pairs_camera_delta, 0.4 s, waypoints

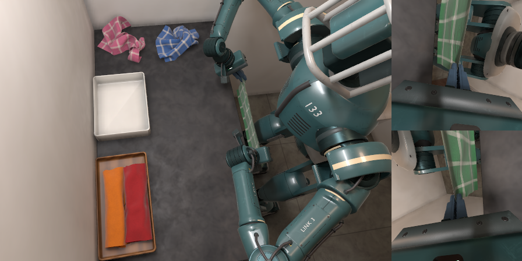R 181 -204 1170, 57 36 74, -81 38 44, 3. L 228 95 1040, 50 9 86, 84 -28 -46, 3. Camera 1063, 6 -42 -91

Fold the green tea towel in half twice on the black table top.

R: position x=+0 y=+1 z=+3 rotation rx=-0.8 ry=+0.2 rz=-0.2 grip=-1 | L: position x=+0 y=+3 z=+4 rotation rx=+1.2 ry=-0.4 rz=-0.2 grip=+2
